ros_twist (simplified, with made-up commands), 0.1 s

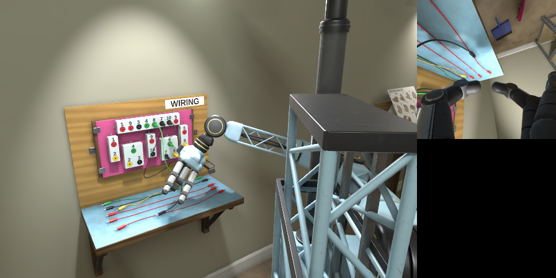R -524 456 873, -57 -29 -77, 29 -95 14, 20, tips 0 -23 158, 30 125 157, 0 21 160, -30 123 159. Base. Camera -245 -458 1342, -14 95 -29, 99 14 -1

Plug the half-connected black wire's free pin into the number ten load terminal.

twist: {linear: {x: -0.085, y: 0.035, z: -0.106}, angular: {x: 0.27, y: -0.01, z: 0.57}}
gripper: {position: 0.020}
thumb: {thumb_x: 0.000, thumb_y: 0.000, thumb_z: 0.000}
index: {index_x: 0.000, index_y: 0.000, index_z: 0.000}
middle: {middle_x: 0.000, middle_y: 0.000, middle_z: 0.000}
ring: {ring_x: 0.000, ring_y: 0.000, ring_z: 0.000}
cmd_vel: {linear: {x: 0.000, y: 0.000}, angular: {z: 0.00}}
